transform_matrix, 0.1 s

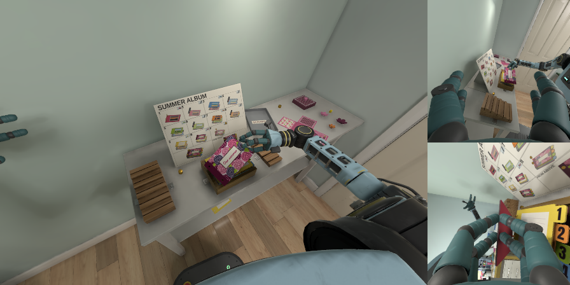R 446 -265 153, 27 96 -6, 17 -11 -98, 0, tips 19 -5 130, 19 8 131, -19 8 131, -19 -7 131. L 473 302 364, 22 -97 -15, -93 -25 26, 112, tips 19 66 131, 19 -66 131, -19 -66 131, -19 66 131. Base. Head -20 49. Camera 126 -27 591, 62 -23 -75, -34 -94 0
right matrix: 0.949 0.168 0.269 0.446 -0.253 -0.111 0.961 -0.265 0.191 -0.980 -0.063 0.153; gripper: 0.000; thumb: 0.019 -0.005 0.130; index: 0.019 0.008 0.131; middle: -0.019 0.008 0.131; ring: -0.019 -0.007 0.131
left matrix: 0.286 -0.934 0.215 0.473 -0.081 -0.247 -0.966 0.302 0.955 0.259 -0.147 0.364; gripper: 0.112; thumb: 0.019 0.066 0.131; index: 0.019 -0.066 0.131; middle: -0.019 -0.066 0.131; ring: -0.019 0.066 0.131
base: 0.000 0.000 0.000
head: -0.350 0.850

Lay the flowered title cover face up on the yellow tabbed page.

right matrix: 0.926 0.063 0.373 0.446 -0.373 -0.021 0.928 -0.283 0.067 -0.998 0.004 0.132; thumb: 0.019 -0.004 0.129; index: 0.019 0.005 0.129; middle: -0.019 0.004 0.129; ring: -0.019 -0.002 0.129
left matrix: 0.285 -0.934 0.215 0.473 -0.081 -0.248 -0.965 0.302 0.955 0.258 -0.147 0.364
